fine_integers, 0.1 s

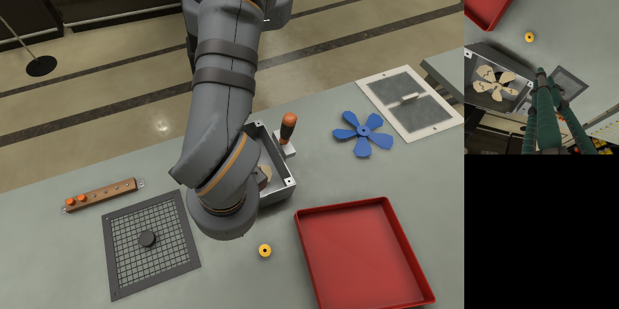R 670 -70 159, -2 0 -100, 100 -2 -2, 21. Base. Camera 807 -63 687, -50 4 -86, 15 99 -4
67037,-6977,15880,-22361,-21930,209,2148,0,0,0

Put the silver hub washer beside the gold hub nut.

69577,-7640,11680,-22728,-21714,-41,866,5,6,0
